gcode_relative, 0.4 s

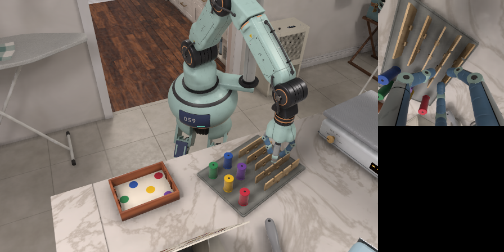R 347 364 93, 0 0 -100, 57 82 -1, 27, tips 0 -21 147, 19 11 147, -19 11 147. Base. Camera 1156 312 882, -72 -22 -65, -28 96 -2

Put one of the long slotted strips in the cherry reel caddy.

G91 G1 X-0.5 Y3.0 Z-43.6 A-0.2 B0.4 C0.0 S27.0
